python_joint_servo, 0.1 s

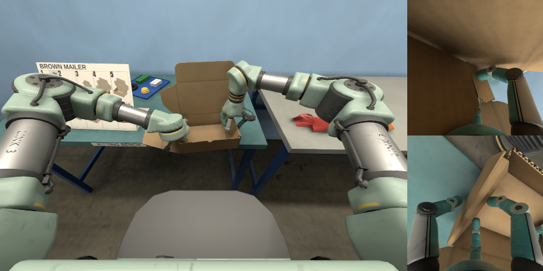R joints 94 25 -96 83 -118 105 109, 559 -123 49, 0 0 -100, -10 99 0, 51, tips 0 -35 146, 28 17 146, -27 18 146. L joints 98 26 -116 119 -164 90 172, 559 108 23, 66 3 -75, -4 100 0, 0, tips 0 11 132, 3 -4 132, -7 -4 131. Torso joints 252. Base. Head 0 47. Camera 103 0 487, 68 0 -73, 0 -100 0
right.servo_j([1.646, 0.432, -1.668, 1.446, -2.068, 1.829, 1.900])
right.gripper.move(0.051)
right.move_thumb(0.000, -0.035, 0.146)
right.move_index(0.028, 0.017, 0.146)
right.move_middle(-0.027, 0.018, 0.146)
left.servo_j([1.719, 0.462, -2.031, 2.073, -2.856, 1.565, 3.005])
left.gripper.move(0.000)
left.move_thumb(0.000, 0.011, 0.132)
left.move_index(0.003, -0.004, 0.132)
left.move_middle(-0.007, -0.004, 0.131)
torso.move(0.252)
base.move(0.000, 0.000, 0.000)
head.move(0.002, 0.823)

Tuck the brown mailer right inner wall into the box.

right.servo_j([1.644, 0.431, -1.670, 1.438, -2.067, 1.830, 1.894])
right.gripper.move(0.069)
right.move_thumb(0.000, -0.039, 0.147)
right.move_index(0.039, 0.022, 0.147)
right.move_middle(-0.040, 0.021, 0.147)
left.servo_j([1.699, 0.459, -2.040, 2.059, -2.857, 1.554, 3.006])
left.gripper.move(0.014)
left.move_thumb(0.000, -0.007, 0.118)
left.move_index(-0.018, 0.010, 0.107)
left.move_middle(0.016, 0.009, 0.109)
